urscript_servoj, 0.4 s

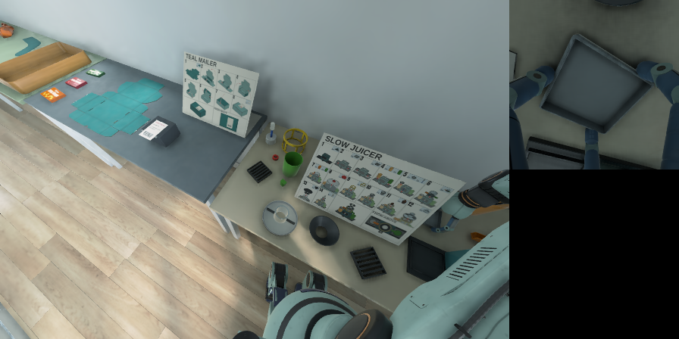R joints 43 50 76 9 47 62, 414 -418 779, 0 0 -100, -36 -93 0, 101, tips 0 -56 147, 54 27 147, -53 26 147. Torso joints 228. Base. Camera 42 226 1462, 52 12 -85, 23 -97 0
servoj([0.7490, 0.8812, 1.3212, 0.1556, 0.8232, 1.0869])
rq_move(74)
set_thumb([0.000, -0.056, 0.147])
set_index([0.054, 0.027, 0.147])
set_middle([-0.053, 0.026, 0.147])
set_torso([0.228])
set_base([0.000, 0.000, 0.0000])

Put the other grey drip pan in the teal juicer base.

servoj([0.7753, 0.8054, 1.3300, 0.1504, 0.8926, 1.0722])
rq_move(101)
set_thumb([0.000, -0.049, 0.147])
set_index([0.035, 0.020, 0.147])
set_middle([-0.033, 0.020, 0.147])
